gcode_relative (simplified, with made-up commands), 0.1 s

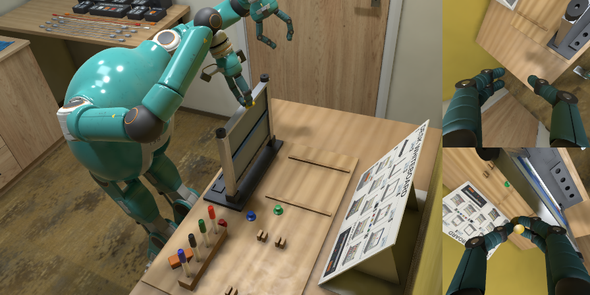R 520 -18 333, 36 0 -93, -73 63 -28, 7, tips 0 -11 144, 12 11 145, -12 14 146. L 482 301 348, 46 1 -89, -76 -51 -40, 38, tips 0 28 145, 12 -27 147, -12 -27 146. Base. Camera 993 -824 980, -45 61 -65, 86 48 -14

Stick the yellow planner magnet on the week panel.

T1 G91 G1 X0.0 Y0.0 Z0.0 A0.0 B0.0 C0.0 S0.0
T2 G91 G1 X0.0 Y0.0 Z0.0 A0.0 B0.0 C0.0 S37.9
M100 (base) -20.0 0.4 0.0
